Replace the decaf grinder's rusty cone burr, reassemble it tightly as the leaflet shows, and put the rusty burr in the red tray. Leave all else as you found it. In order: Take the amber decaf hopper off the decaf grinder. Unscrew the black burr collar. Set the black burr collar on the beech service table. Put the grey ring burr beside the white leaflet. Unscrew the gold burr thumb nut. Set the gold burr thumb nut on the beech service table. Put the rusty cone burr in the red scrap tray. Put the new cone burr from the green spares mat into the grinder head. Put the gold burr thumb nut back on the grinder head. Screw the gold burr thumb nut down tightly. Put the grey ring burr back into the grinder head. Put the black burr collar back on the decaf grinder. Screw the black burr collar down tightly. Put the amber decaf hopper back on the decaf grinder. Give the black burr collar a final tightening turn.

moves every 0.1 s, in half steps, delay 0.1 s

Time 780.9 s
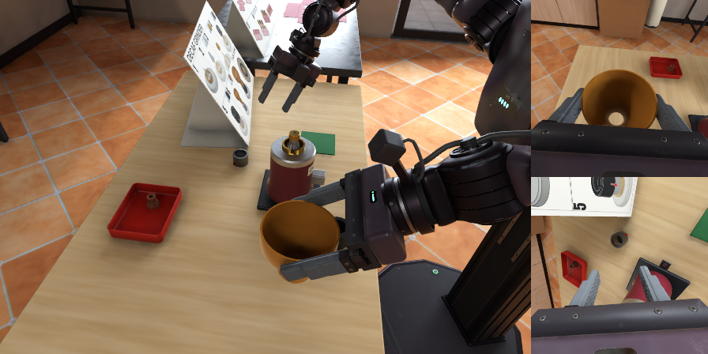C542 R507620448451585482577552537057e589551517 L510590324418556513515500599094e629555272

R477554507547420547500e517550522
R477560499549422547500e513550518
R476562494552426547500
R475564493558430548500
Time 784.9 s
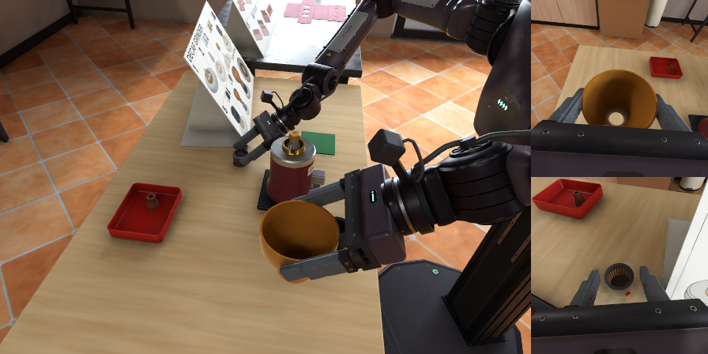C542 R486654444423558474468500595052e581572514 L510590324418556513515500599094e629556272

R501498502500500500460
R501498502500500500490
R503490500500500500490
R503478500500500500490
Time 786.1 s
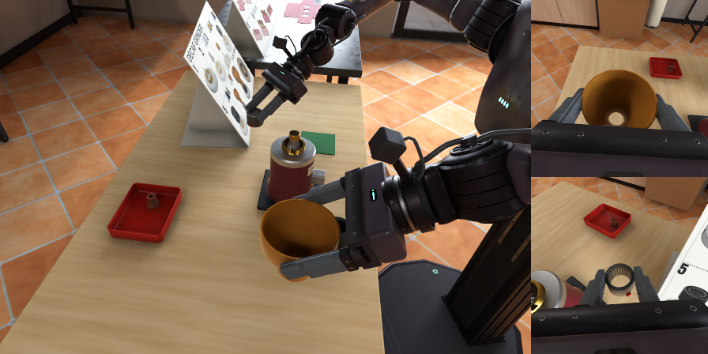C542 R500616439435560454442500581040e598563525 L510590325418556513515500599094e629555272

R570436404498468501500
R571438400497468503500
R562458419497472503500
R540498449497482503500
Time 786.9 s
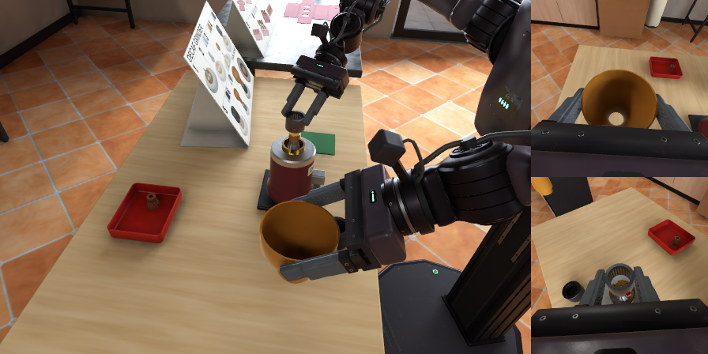C542 R518606414451558435420500560040e594562523 L510590324418556513515500599094e629555272

R503500500
hold
hold
hold
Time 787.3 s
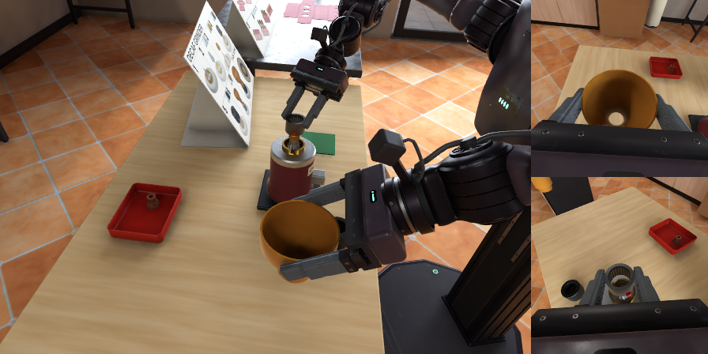C542 R518607414450557435420500560040e594562522 L510590324418556513515500599094e629555272

R503512500
R504528502499498498500
R503534503
R501530502
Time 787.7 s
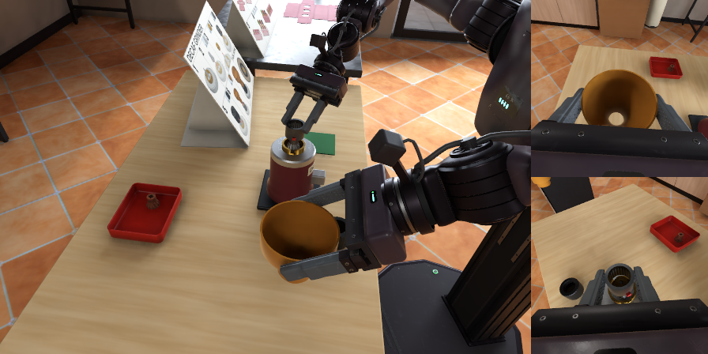C542 R518612414452558434420501560040e594563523 L510590324418556513515500599094e629555272

R503516500e493496495
R503504500
hold
hold
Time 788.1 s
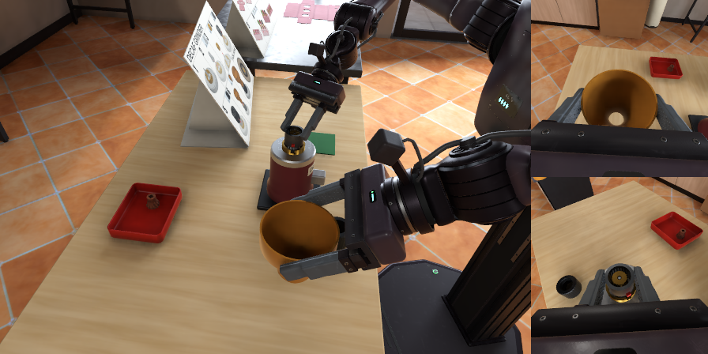C542 R518615414451557434420501560040e594563522 L510590324418556513515500599094e629555272

hold
R503498500501500502500
R503500500
R503502500
R503506500
R503506500
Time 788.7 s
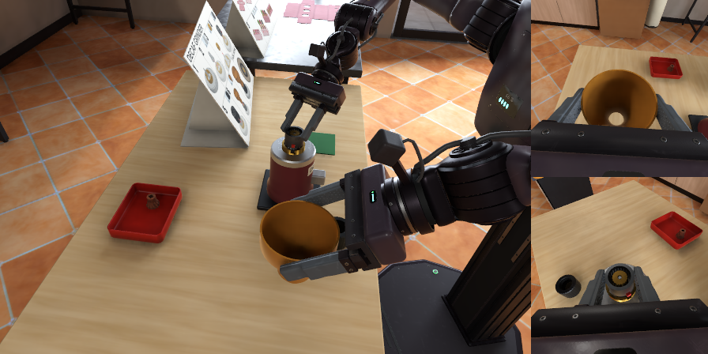C542 R518615414451558435420500560040e593563522 L510590324418556513515500599094e629555272

R503506500
R501506502
R501506502
R503508500
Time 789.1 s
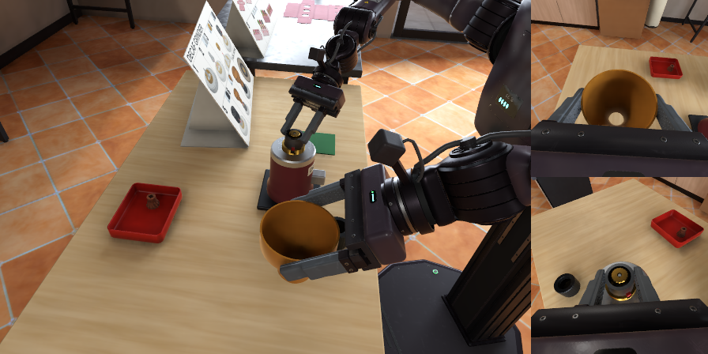C542 R518617414451558435420500560040e593563522 L510590324418556513515500599094e629555272

R503506500
R503502500
hold
hold
R503500500500500500535
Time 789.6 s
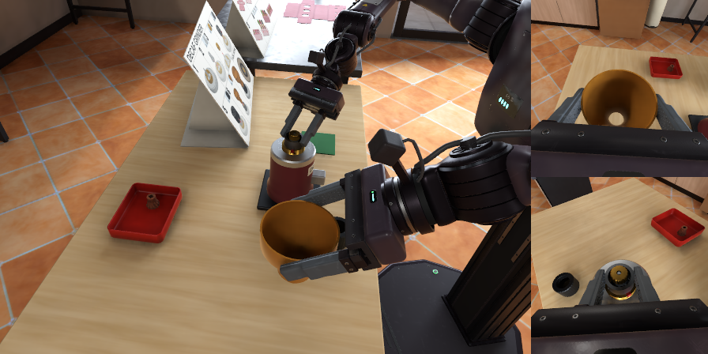C542 R518618414451558434420500560040e593564522 L510590324418556513515500599094e629555272

hold
hold
hold
hold
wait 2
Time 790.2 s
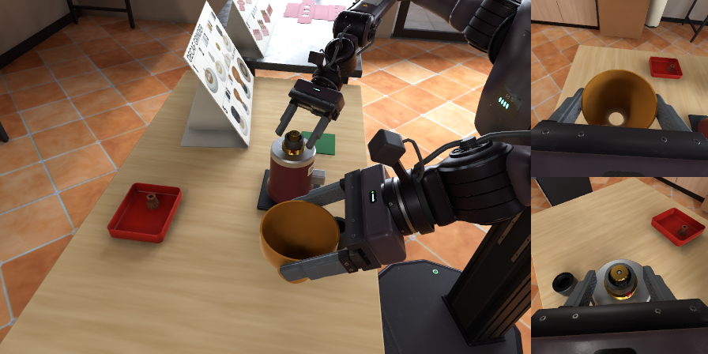C542 R518619414451558434420500560075e593564522 L510590324418556513515500599094e629555272

hold
R501486502
R501464502
R505454488508496501500
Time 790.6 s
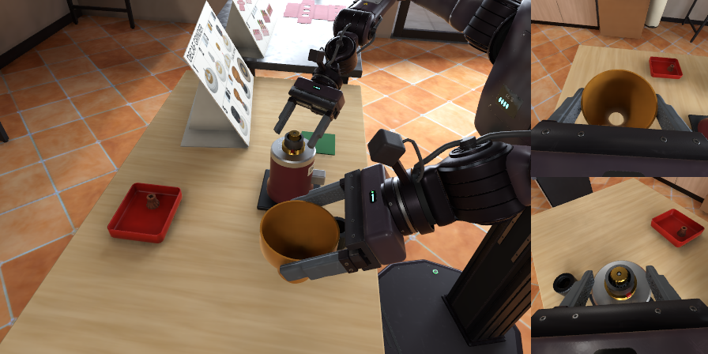C542 R518615414451558434420500560075e594563522 L510590324418556513515500599094e629555272

R512464465524490500500
R517488440538482498500
R522518419551474495500
R527536410560466492500
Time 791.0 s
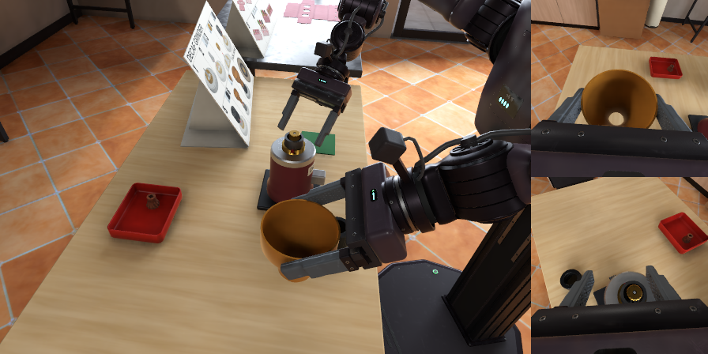C542 R522613402460575446412487546075e577551508 L510590325418556512515500599094e629555272

R534544411559462491500
R543556422555460486500
R554568437552458483500
R558578454548458482500
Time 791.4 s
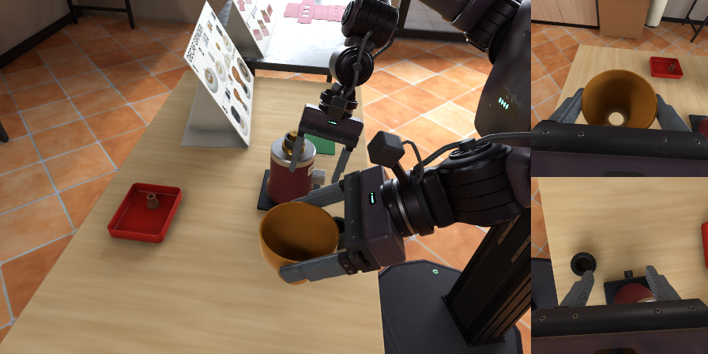C542 R530626385481595474402483511075e561541473 L510590324418556513515500599094e629555272

R561584470542462481500
R555578484534468481500
R543560494524476484500
R528536499513484491500
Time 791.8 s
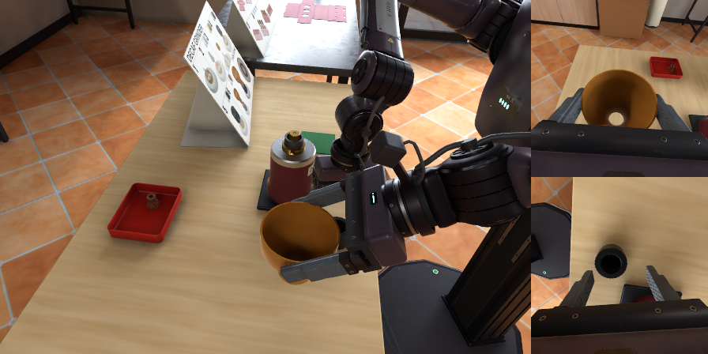C542 R541642380498600498401498483075e557545449 L510590324418556513515500599094e629555272

R514514501
R504502502
hold
hold
